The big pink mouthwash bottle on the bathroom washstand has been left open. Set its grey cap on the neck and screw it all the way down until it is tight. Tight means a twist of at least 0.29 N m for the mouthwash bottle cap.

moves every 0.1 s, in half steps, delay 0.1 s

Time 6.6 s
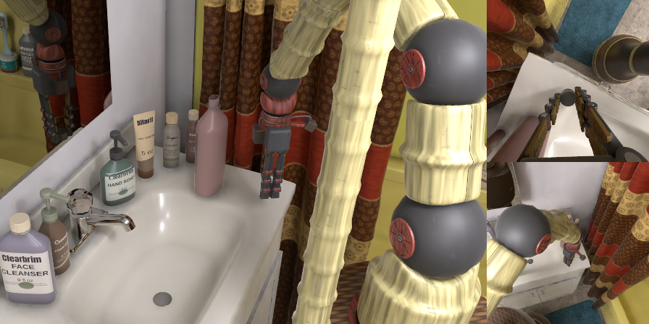C533 R528704539500600500520500402031e551551476

R497390502500464500500
R497390502497464499500
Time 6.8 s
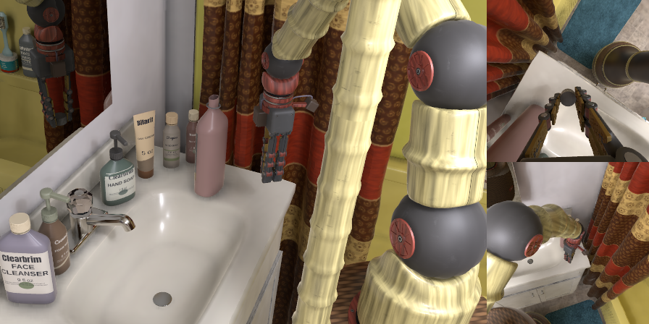C533 R527693539500600501530501405031e553544470

R497390502497462499500
R495390503499462498500
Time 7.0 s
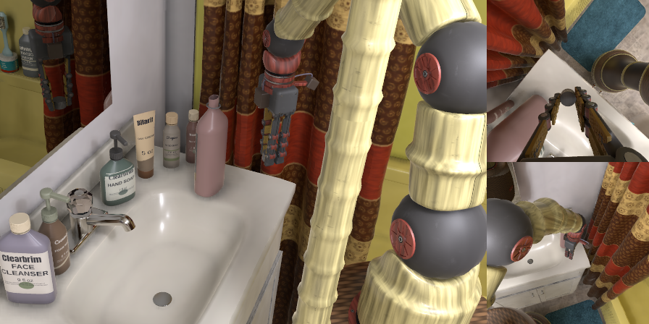C533 R527681540500600501543501410031e555539465

R491390504500462500500
R481392508498462501500
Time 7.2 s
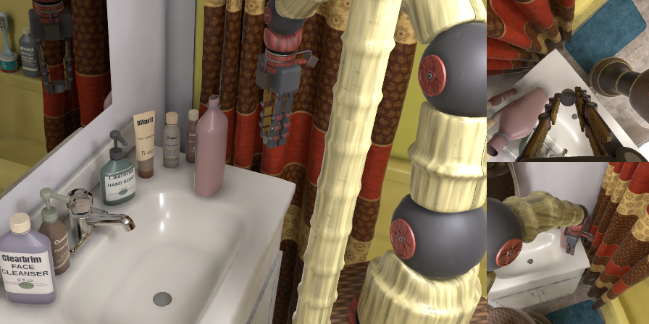C533 R526669540500600501555500417031e556535460

R470398516497462499500
R451414528499462498500
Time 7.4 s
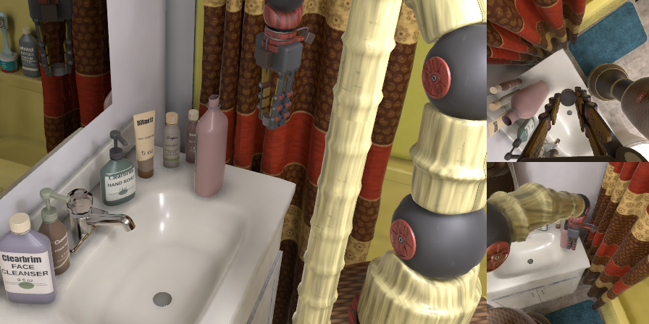C533 R524655541500600501569501428031e557532456

R432434539500462500500
R417462545500464500500
